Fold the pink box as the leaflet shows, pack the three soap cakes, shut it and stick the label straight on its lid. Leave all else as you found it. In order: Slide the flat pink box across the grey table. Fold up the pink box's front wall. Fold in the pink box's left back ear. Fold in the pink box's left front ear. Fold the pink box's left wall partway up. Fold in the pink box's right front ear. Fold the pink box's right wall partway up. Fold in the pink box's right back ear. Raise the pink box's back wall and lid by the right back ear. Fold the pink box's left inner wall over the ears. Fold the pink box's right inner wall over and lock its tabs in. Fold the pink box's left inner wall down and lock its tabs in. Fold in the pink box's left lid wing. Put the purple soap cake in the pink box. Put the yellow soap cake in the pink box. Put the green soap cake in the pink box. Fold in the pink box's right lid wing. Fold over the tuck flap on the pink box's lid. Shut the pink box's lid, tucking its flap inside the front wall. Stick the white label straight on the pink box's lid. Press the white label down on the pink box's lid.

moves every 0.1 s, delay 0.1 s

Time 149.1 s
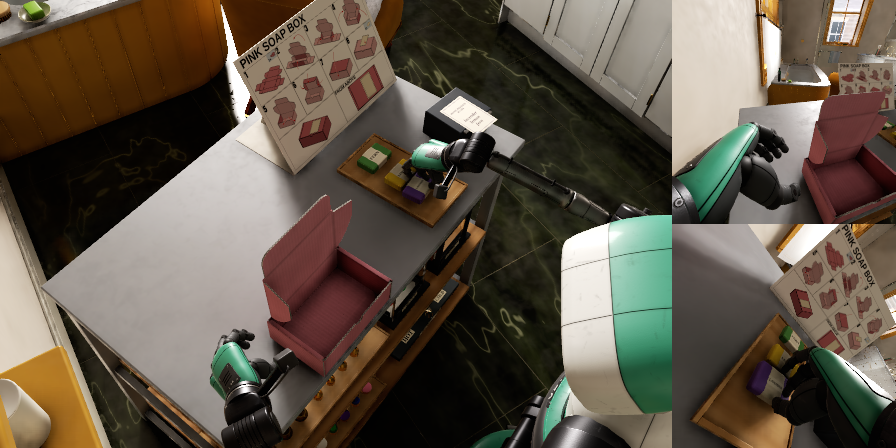C554 R552781490510598519420496560023t514531625i520587625m504551625r488552622l472555609e642751430 L470743367532576556580510441046t515484625i521422625m504422626r488422622l473420609e516759271

Rt501506500
Rt501506500
Rt501505500
Rt501506498i501496501m500498499r500511500l500512500
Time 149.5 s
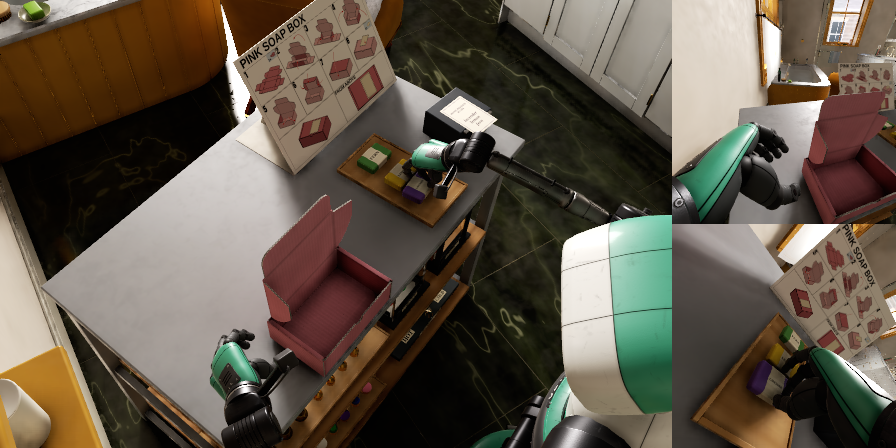C554 R553781490510598519421497561019t514535625i520587625m504551625r488551622l472553609e642751430 L470743367532576556580510441046t515484625i521422625m504422626r488422622l473420609e516759271

Rt502511496i501492501m501497499
Rt502517493i501489500m501495498
Rt501515494m501497498
Rt501508497i501493500m500500499
